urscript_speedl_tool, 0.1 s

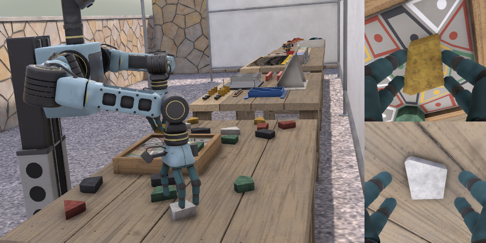R -34 411 1060, 0 100 1, -43 -1 90, 76, tips 19 -46 131, 19 46 131, -19 46 131, -19 -46 131. L -96 352 1608, 1 100 1, 60 -1 80, 35, tips 19 24 131, 19 -27 131, -19 -34 131, -19 31 131. Base. Camera 464, -2 21 98, 100 7 0

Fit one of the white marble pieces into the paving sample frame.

speedl(in_tool([0.000, 0.000, 0.000, 0.00, 0.00, 0.00]), a=5) # right
rq_move(81) # right
set_thumb([0.000, 0.000, 0.000]) # right
set_index([0.000, 0.000, 0.000]) # right
set_middle([0.000, 0.000, 0.000]) # right
set_ring([0.000, 0.000, 0.000]) # right
speedl(in_tool([0.000, -0.228, 0.006, 0.00, 0.00, 0.00]), a=5) # left
rq_move(209) # left
set_thumb([0.000, 0.000, 0.000]) # left
set_index([0.000, 0.000, 0.000]) # left
set_middle([0.000, 0.000, 0.000]) # left
set_ring([0.000, 0.000, 0.000]) # left
set_base([0.000, 0.000, 0.00])
